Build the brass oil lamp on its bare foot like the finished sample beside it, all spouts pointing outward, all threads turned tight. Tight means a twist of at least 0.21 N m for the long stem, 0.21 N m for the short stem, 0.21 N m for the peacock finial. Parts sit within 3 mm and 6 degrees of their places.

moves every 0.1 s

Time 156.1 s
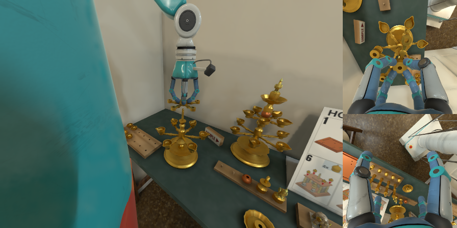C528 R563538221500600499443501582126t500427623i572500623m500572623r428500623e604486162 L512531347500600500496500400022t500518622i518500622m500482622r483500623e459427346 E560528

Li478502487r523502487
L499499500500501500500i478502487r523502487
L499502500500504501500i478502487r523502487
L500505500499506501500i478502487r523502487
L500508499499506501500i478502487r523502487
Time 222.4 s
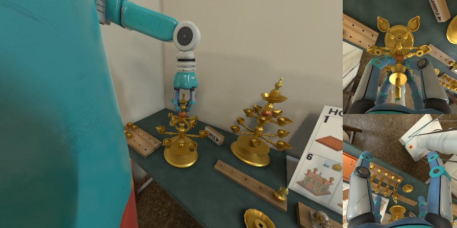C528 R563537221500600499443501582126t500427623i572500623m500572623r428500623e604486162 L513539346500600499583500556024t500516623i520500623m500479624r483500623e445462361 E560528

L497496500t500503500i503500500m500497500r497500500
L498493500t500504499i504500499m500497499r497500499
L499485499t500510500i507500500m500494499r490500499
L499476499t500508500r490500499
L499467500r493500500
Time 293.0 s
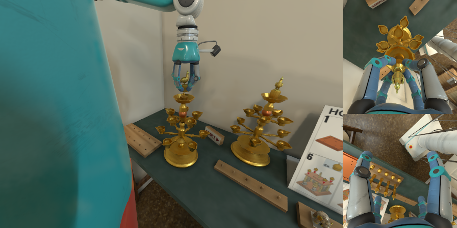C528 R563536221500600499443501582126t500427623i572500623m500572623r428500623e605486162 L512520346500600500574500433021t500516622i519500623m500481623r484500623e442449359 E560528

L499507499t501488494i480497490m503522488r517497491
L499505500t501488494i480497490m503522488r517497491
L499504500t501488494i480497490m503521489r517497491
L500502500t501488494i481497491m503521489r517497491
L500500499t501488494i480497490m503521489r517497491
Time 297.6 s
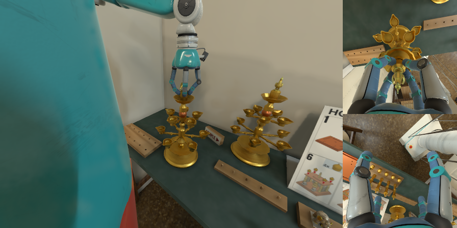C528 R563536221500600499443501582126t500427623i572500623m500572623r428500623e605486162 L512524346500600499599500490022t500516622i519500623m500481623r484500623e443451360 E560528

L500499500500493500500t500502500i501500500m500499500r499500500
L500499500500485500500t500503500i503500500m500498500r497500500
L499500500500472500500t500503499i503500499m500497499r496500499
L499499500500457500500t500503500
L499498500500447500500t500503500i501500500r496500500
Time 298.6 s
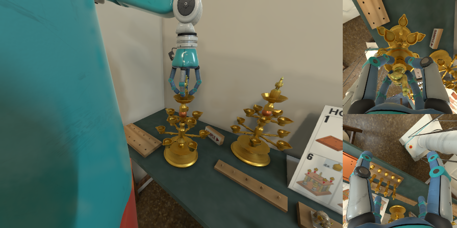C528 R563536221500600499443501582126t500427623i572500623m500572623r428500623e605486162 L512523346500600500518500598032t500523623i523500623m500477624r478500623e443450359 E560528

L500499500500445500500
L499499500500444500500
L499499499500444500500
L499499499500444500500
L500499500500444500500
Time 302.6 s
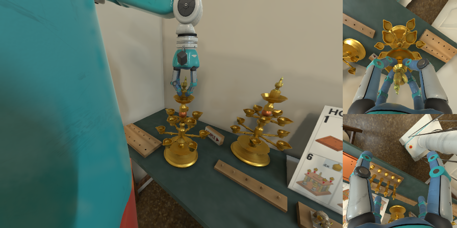C528 R563536221500600499443501582126t500427623i572500623m500572623r428500623e605486162 L512524346500600500410499455020t500517623i517500623m500483623r483500623e443450359 E560528

L500498501500554500500
L500499500500554499500
L500499500500554499500
L500498500500554500500
L501499500500554500500e502498500
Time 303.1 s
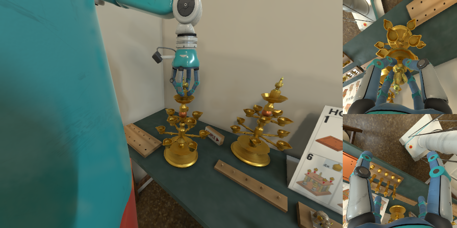C528 R563536221500600499443501582126t500427623i572500623m500572623r428500623e605486162 L512524346500600499415500553020t500517623i517500623m500483624r483500623e443451359 E560528

L501499500500554500500
L500498500501555500500
L500499500501555500500
L501499500500554500500
L500498500500554500500
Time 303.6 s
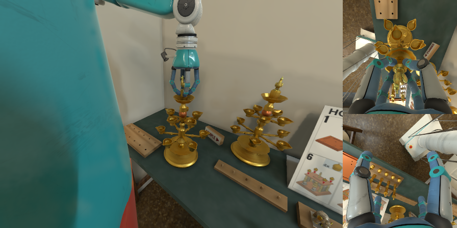C528 R563536221500600499443501582126t500427623i572500623m500572623r428500623e605486162 L512524347500600500502500600020t500517623i517500623m500483624r483500623e443451359 E560528

L500499500500555500500
L500499500500555500500
L500499500500554500500e501498500
L500499500500554500500
L500499499500554500500
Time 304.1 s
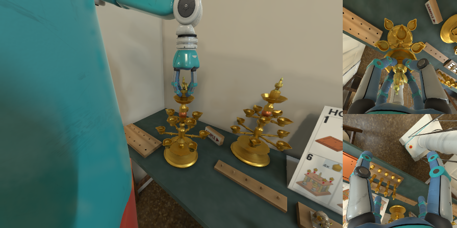C528 R563537221500600499443501582126t500427623i572500623m500572623r428500623e605486162 L512524347500600500587501550020t500516623i517500623m500483624r483500623e443451360 E560528

L500499499500552499500
L500499500500543499500
L500499500500532500500
L500499500500517500500
hold
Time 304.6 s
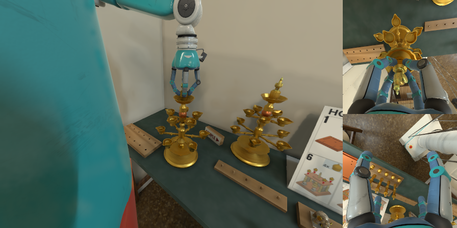C528 R563537221500600499443501582126t500427623i572500623m500572623r428500623e605486162 L512524347500600499600500493020t500516623i516500623m500483624r483500623e443452360 E560528

hold
Lt500489495i485500493m499517492r516500492
L500498500501497500500t500496499i495500498m500506498r506500498
L500498500501489500500t500501500i501500500m500499500r499500500
L500499500500479500500t500502500i502500500m500498500r498500500
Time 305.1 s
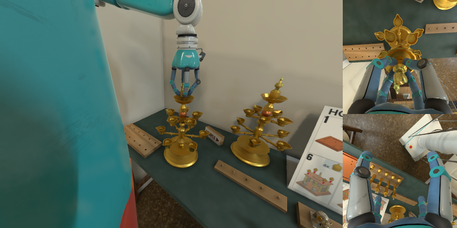C528 R563537221500600499443501582126t500427623i572500623m500572623r428500623e605486162 L512524347500600500600500501022t500517624i518500623m500482624r481500624e443452360 E560528

L500499500500464500500t500503499i503500499m500497499r497500499
L499499499500451500500t500504499i504500499m500496499r496500499e502496499
L499499499500446500500t500504500i505500500m500495499r496500500
L500498499500445499500m500497499
L499499500500444500500i502500501m500499500r499500500
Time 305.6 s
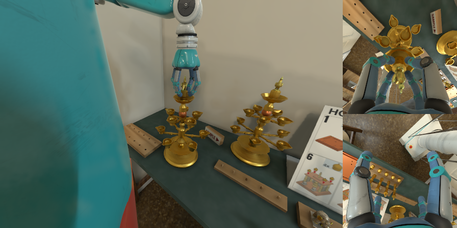C528 R563536221500600499443501582126t500427623i572500623m500572623r428500623e605486162 L512524346500600500564500577032t500522623i522500623m500476623r477500623e443451359 E560528

L499499500500444500500t500501500
L500499499500444500500
L500499499500445500500
L499499500500445500500
L499499500500444500500
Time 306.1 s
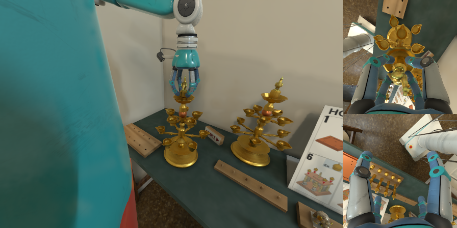C528 R563536221500600499443501582126t500427623i572500623m500572623r428500623e605486162 L512524347500600500455500589033t500523623i523500623m500476623r477500623e443451360 E560528

L499498500500444500500e499497500
L499498499500445500500
L499499499500445500500
L500499500500445500500
L500499500500445500500
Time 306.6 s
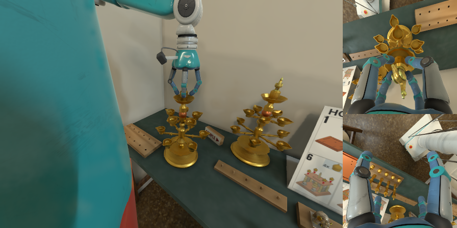C528 R563537221500600499443501582126t500427623i572500623m500572623r428500623e605486162 L512524347500600500400500505033t500523623i523500623m500476623r477500623e443451360 E560528

L499499499500444500500e501496499
L499499499500444500500
L499498500500445499500
L499499500500445500500
L499499500500445500500
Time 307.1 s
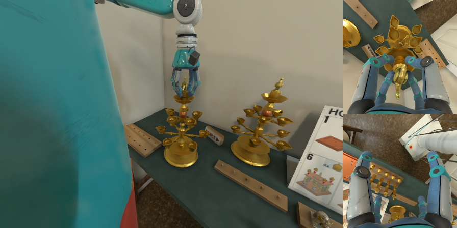C528 R563536221500600499443501582126t500427623i572500623m500572623r428500623e605486162 L512524346500600500446499416033t500523623i523500623m500476623r477500623e443450359 E560528

L500499500500444500500
L500498499500444500500
L499498499500445500500
L499499499500445500500
L499499500500444500500e502496499
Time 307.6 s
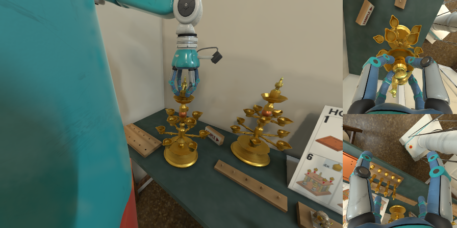C528 R563536221500600499443501582126t500427623i572500623m500572623r428500623e605486162 L512524346500600499546500411033t500523623i523500623m500476623r477500623e443451359 E560528

L500499500500446500500
L500498500500456500500
L499499499500469500500
L499499500501483500500
hold
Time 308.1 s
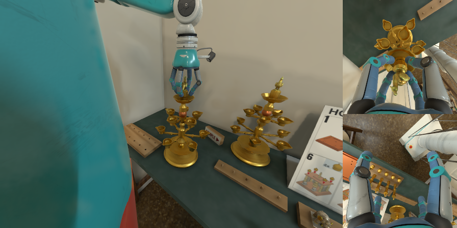C528 R563536221500600499443501582126t500427623i572500623m500572623r428500623e605486162 L512524347500600500588500453033t500523623i523500623m500476623r477500623e444450359 E560528

hold
L499499499500502500500t500496500i495500500m500504500r504500500
L499499499500503500500t500495500i494500500m500505500
L499498499500505500500t500495500m500505500r505500500
L500498499500509500500t500495500i494500500m500505500r505500500
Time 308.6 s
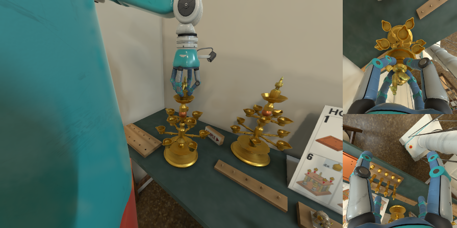C528 R563536221500600499443501582126t500427623i572500623m500572623r428500623e605486162 L512524346500600500585500448025t500519623i519500624m500480623r480500623e444450359 E560528

L500499500500518500500t500495500i496500500m500506500r505500500
L499499500500527499500t500499500i497500499m500503499r502500500
L499499499500539500500t500494497i490500495m500510495r509500496
L499499500500549500500t500489494i482500490m500518490r517500491
L499499500500553500500t500486492i478500487m500521488r521500488
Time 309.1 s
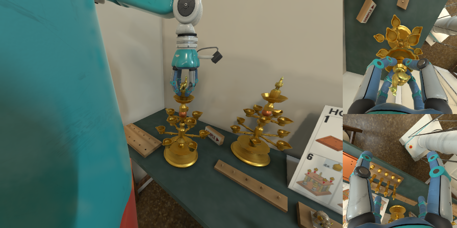C528 R563536221500600499443501582126t500427623i572500623m500572623r428500623e605486162 L512524346500600500533500405021t500517623i517500623m500482623r482500623e443450359 E560528

L499499500500554500500i479500488
L499498500500555500500r519500489
L500498500500554500500i480500489e501498500
L500498500500554500500
L500498500500554500500
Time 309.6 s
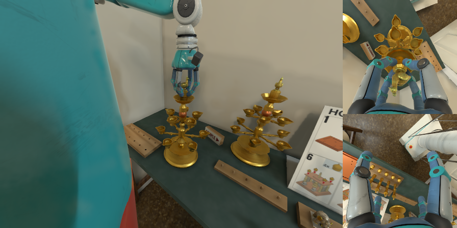C528 R563536221500600499443501582126t500427623i572500623m500572623r428500623e605486162 L512524346500600500436500423020t500516623i516500623m500483623r483500623e443450359 E560528

L500498500500554500500
L500498500500555500500
L500498500500555500500
L500498500500554499500
L500498500500554499500e501497499
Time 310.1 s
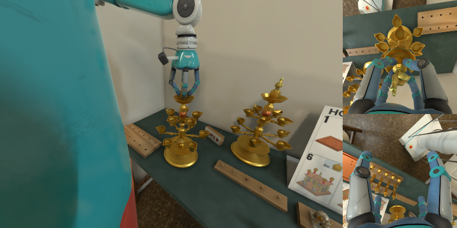C528 R563536221500600499443501582126t500427623i572500623m500572623r428500623e605486162 L512524346500600499401500515020t500516623i517500623m500483623r483500622e443451359 E560528

L501498500501554500500
L501498500501554500500
L501498500500555500500
L501498500500555500500
L501498499500554500500
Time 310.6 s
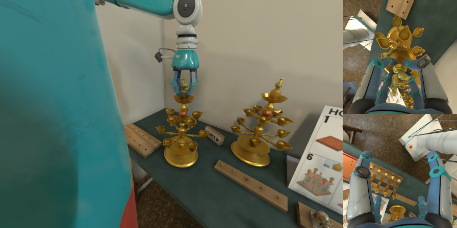C528 R563536221500600499443501582126t500427623i572500623m500572623r428500623e605486162 L512524347500600500462500592020t500516623i517500623m500483623r483500622e443451359 E560528

L501498499500554500500
L500498499500554499500
L500498499500555499500e501498499
L500498499500555500500
L500498499500554500500
